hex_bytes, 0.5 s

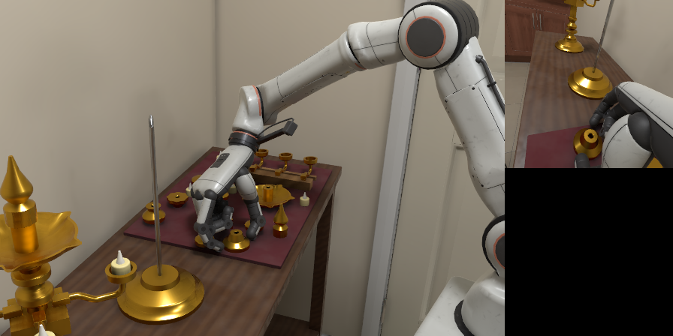R -21 588 929, 22 93 -30, -80 -1 -60, 34, tips 23 28 162, 22 105 164, 9 62 105, -14 57 94, -30 56 84. Base. Camera 1345, 1 42 91, 100 -2 0

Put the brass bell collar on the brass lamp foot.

8057F6832800800800E6580A8627E581A7907BE8008007E67FA8077EC7FF7FF7EA800800800
